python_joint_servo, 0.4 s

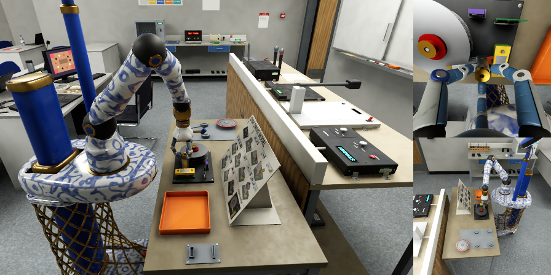R joints 11 37 58 134 -55 39 -164, 311 210 907, 1 0 -100, -28 -96 0, 36, tips 0 -26 146, 22 14 147, -23 13 146. Torso joints 578. Base. Camera 557 -731 1512, -13 87 -47, 99 15 0
arm.servo_j([0.185, 0.638, 1.020, 2.334, -0.956, 0.673, -2.863])
arm.gripper.move(0.036)
arm.move_thumb(0.000, -0.026, 0.146)
arm.move_index(0.022, 0.014, 0.147)
arm.move_middle(-0.023, 0.013, 0.146)
torso.move(0.578)
base.move(0.000, 0.000, 0.000)

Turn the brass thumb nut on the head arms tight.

arm.servo_j([0.181, 0.632, 1.015, 2.333, -0.946, 0.670, -2.835])
arm.gripper.move(0.027)
arm.move_thumb(0.000, -0.021, 0.146)
arm.move_index(0.018, 0.011, 0.147)
arm.move_middle(-0.019, 0.011, 0.146)
